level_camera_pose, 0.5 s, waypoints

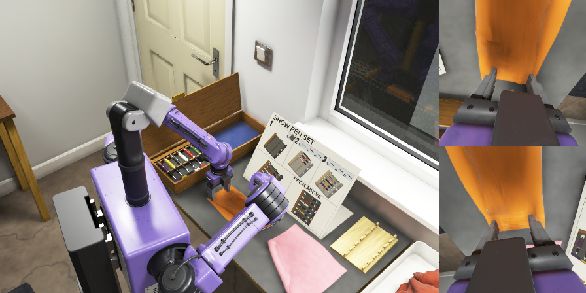R 145 1295 1031, 0 100 0, 77 0 64, 66. L 1 1294 1188, 0 100 0, -77 0 -64, 66. Base. Camera 1309, 0 66 75, 100 0 0
R536824508500600500577500564066 L500823547500600500423500436066 B500500500

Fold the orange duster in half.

R536824507500600500577500564066 L499825546500600500423500436066
